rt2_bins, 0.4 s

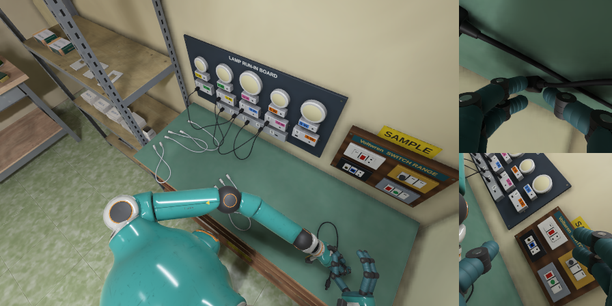R 381 -367 259, 80 60 7, 27 -46 85, 79, tips 0 -48 146, 12 47 147, -12 48 147. L 432 -414 21, 23 -76 -61, 79 52 -34, 15, tips 0 17 145, 12 -16 146, -12 -15 146. Base. Camera 104 -205 1024, 40 39 -83, 61 -79 -7

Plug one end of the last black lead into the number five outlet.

0 128 128 128 128 128 128 94 128 128 128 128 128 128 128 128 128 128 128 127 128 128 128 227 128 132 130 128 125 130 128 131 129 128 128 128
